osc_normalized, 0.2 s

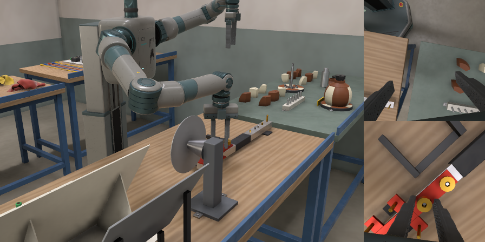R 542 -268 63, 0 0 -100, 94 34 0, 38. L 447 376 370, 0 0 -100, 0 100 0, 128. Base. Camera 830 -1605 648, -30 89 -33, 95 31 -1

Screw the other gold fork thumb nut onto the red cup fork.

[0.001, 0.000, 0.000, 0.006, 0.012, 0.630, 0.41, 0.000, 0.000, 0.000, 0.000, 0.000, 0.000, -1.00, 0.000, 0.000, 0.000]
